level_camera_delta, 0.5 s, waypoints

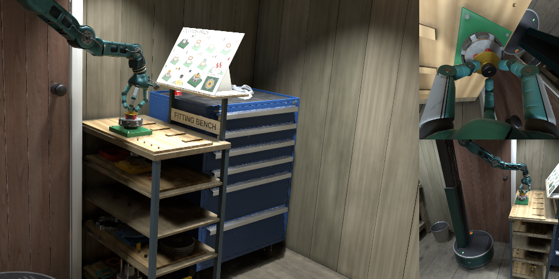R -316 425 2247, -24 96 -16, -80 -29 -53, 39, tips 0 -27 153, 24 14 152, -24 14 153. Base. Camera 1395, 1 24 97, 100 -6 0

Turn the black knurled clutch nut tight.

R500501500500533500473t500508500i489494500m510494500
